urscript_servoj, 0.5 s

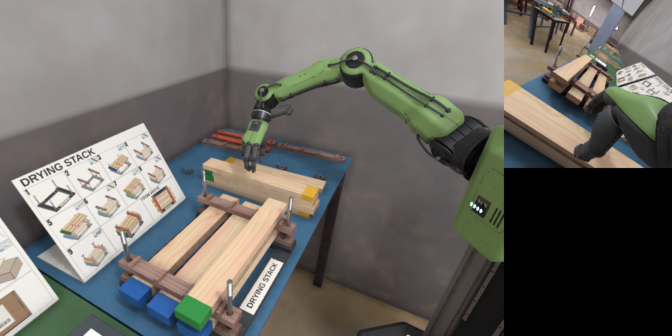R joints -41 122 68 61 86, 501 -468 132, 0 7 -100, 62 78 5, 63, tips 15 8 124, 24 86 125, 7 85 125, -10 41 66. Torso joints 570. Base. Camera 705 376 609, -19 -85 -50, -98 21 3
servoj([-0.7162, 2.1331, 1.1805, 1.0599, 1.4936])
rq_move(88)
set_thumb([0.015, 0.008, 0.124])
set_index([0.024, 0.086, 0.125])
set_middle([0.007, 0.085, 0.125])
set_ring([-0.010, 0.041, 0.066])
set_torso([0.570])
set_base([0.000, 0.000, 0.0000])

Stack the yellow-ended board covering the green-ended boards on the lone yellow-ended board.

servoj([-0.7153, 2.1328, 1.1810, 1.0603, 1.4939])
rq_move(87)
set_thumb([0.015, 0.007, 0.124])
set_base([-0.001, 0.000, -0.0044])
